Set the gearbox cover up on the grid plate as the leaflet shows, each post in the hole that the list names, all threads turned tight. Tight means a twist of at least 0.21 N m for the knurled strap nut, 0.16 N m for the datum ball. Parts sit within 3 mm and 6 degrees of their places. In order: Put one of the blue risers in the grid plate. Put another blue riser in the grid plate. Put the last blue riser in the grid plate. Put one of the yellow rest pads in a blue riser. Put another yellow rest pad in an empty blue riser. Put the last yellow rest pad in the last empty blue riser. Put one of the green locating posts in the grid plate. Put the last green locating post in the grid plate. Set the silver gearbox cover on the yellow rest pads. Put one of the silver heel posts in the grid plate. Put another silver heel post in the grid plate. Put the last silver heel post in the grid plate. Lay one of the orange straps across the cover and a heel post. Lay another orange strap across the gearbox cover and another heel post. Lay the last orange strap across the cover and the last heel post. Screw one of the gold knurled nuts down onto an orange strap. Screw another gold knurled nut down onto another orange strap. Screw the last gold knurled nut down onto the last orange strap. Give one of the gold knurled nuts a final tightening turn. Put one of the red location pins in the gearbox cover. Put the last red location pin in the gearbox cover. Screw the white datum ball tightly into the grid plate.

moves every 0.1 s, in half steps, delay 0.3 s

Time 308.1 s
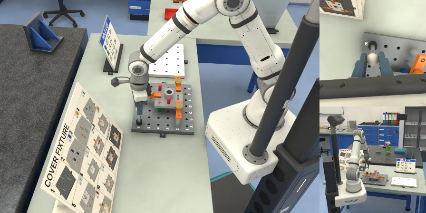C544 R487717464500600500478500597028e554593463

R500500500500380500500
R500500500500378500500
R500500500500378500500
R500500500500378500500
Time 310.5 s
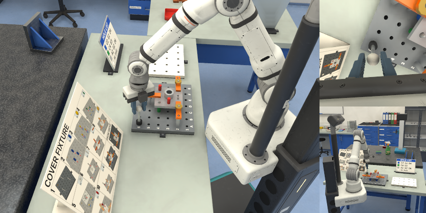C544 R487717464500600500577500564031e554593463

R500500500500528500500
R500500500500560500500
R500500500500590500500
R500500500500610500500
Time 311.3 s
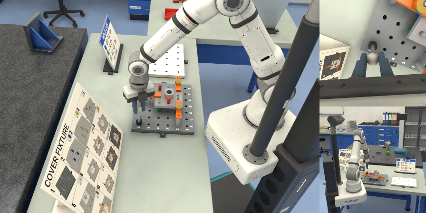C544 R487717464500600500597500525024e553593463

R499500499500622500500
R499500499499622501500
R499500499499622501500
R499500499500622500500
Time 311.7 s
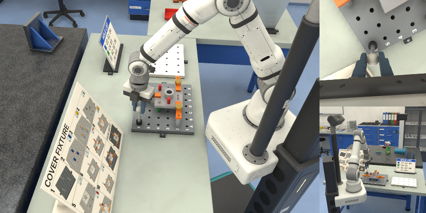C544 R487717464500600500579500439024e553593463

R499500499500622500500
R499500499500622500500
R497500500499622501500
R499500501499622501500
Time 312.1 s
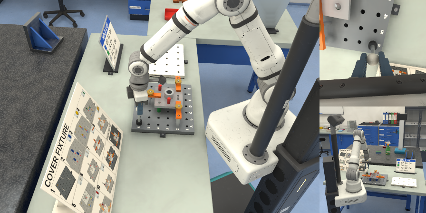C544 R487717464500600500513500401024e553593463

R499500499500622500500
R500500500500622500500
R499500501499622501500
R499500501500622500500
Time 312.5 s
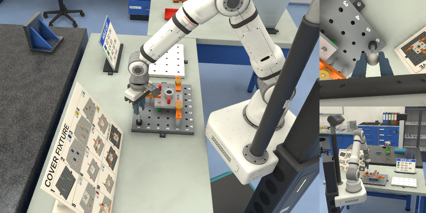C544 R487717464500600500431500428024e553593463

R499500501501622501500
R500500500501622501500
R500500500500622500500
R500500500499618501500
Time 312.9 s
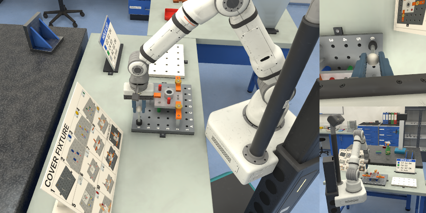C544 R487717464500600500402500520024e553593463

R500500500501602501500
R500500500500582500500
R500500500500548500500
hold
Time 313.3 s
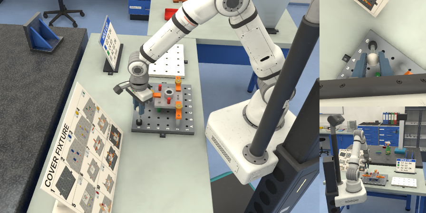C544 R487717464500600500444500583024e553593463

hold
hold
R500500500500498500510
R500500500500492500507
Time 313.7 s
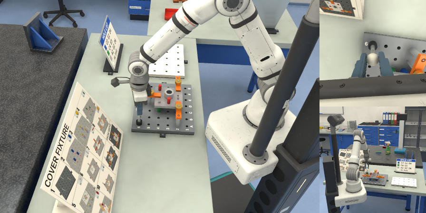C544 R487717464500600500480500598024e553593463

R500500500500468500500
R500500500500440500500
R500498500500410500500
R500498500500390500500
R500500500500380500500
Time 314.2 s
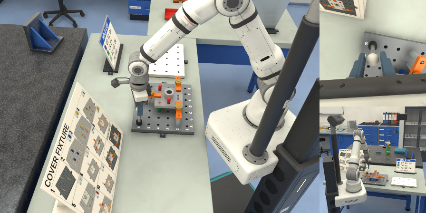C544 R487717464500600500470500595031e553593463

R500500500500378500500
R500500500500378500500
R500500500500378500500
R500500500500378500500
